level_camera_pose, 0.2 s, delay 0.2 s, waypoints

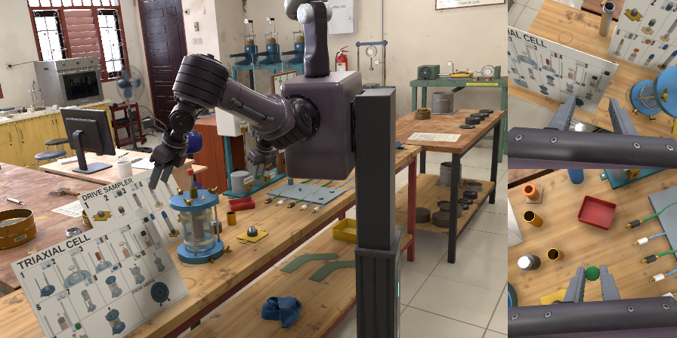R -26 558 1806, -24 91 33, 81 0 59, 21. L -299 383 1248, -46 87 19, 38 0 93, 50. Base. Camera 759, -2 28 96, 100 8 0
R493640702476591533581500559021 L425596562454587519538500593050 B500500500

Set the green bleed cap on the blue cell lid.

R485635692472591530574500568000 L425596562454587519538500592050
